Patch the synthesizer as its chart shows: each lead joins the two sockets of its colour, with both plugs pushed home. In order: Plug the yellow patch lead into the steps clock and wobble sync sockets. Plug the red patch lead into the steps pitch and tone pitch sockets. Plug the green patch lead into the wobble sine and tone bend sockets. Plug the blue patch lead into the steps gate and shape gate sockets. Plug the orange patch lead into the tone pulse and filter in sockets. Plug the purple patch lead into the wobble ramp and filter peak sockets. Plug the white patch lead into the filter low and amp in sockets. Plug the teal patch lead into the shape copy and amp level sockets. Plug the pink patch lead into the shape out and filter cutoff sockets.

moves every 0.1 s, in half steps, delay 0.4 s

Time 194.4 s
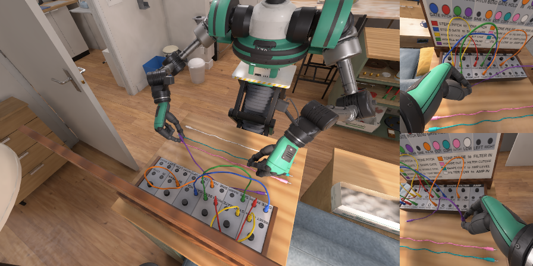C546 R470621358560576474439522424000t513537625i516557625m507544566r490542559l479540554e457608471 L530621327445576534527478594000t514461625i518450625m507456573r491460566l479461559e629614378

L504520495487504469500t500505500i499492499
L504520495485504468500i500498498
L504520495484502470500t500499500
L504520495485502468500
L506522496485504468500i499500500
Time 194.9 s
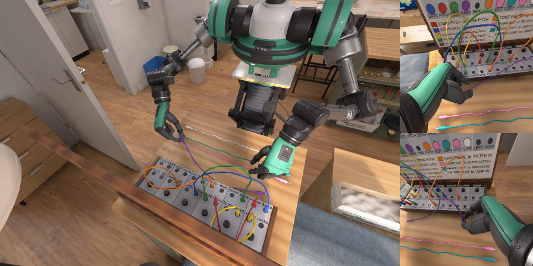C546 R470621358560576474439522424000t513537625i516557625m507544566r490542559l479540554e457608471 L532625326460587528525481595008t515470625i516438627m507456574r491460566l479461559e627612376

L505522493485504468500
L505522493485504468500
L504522495485504468500
L506522496485502468500
L504522495483502469500
